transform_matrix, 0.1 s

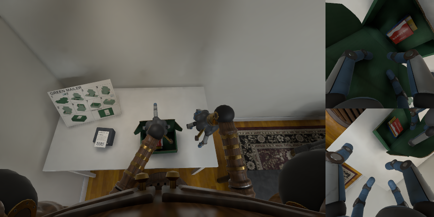R 434 -226 276, 21 19 -96, 98 5 22, 141, tips 0 -108 179, 35 0 179, 0 52 179, -35 0 179. L 491 13 181, 47 1 -88, -88 -1 -47, 164, tips 0 42 179, 42 1 179, 0 -141 160, -42 1 179. Base. Camera 94 -5 1140, 48 -3 -88, -6 -100 0
right matrix: -0.084 0.975 0.205 0.434 0.981 0.046 0.186 -0.226 0.172 0.217 -0.961 0.276; gripper: 0.141; thumb: 0.000 -0.108 0.179; index: 0.035 0.000 0.179; middle: 0.000 0.052 0.179; ring: -0.035 0.000 0.179
left matrix: 0.009 -0.883 0.469 0.491 -1.000 -0.007 0.006 0.013 -0.002 -0.469 -0.883 0.181; gripper: 0.164; thumb: 0.000 0.042 0.179; index: 0.042 0.001 0.179; middle: 0.000 -0.141 0.160; ring: -0.042 0.001 0.179
base: 0.000 0.000 0.000

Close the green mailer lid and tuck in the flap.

right matrix: -0.189 0.961 0.201 0.446 0.966 0.145 0.216 -0.214 0.178 0.234 -0.956 0.283; thumb: 0.000 -0.109 0.179
left matrix: 0.010 -0.875 0.485 0.485 -1.000 -0.008 0.005 0.014 0.000 -0.485 -0.875 0.171; thumb: 0.000 0.043 0.179; index: 0.045 -0.005 0.179; middle: -0.001 -0.143 0.159; ring: -0.042 -0.004 0.180
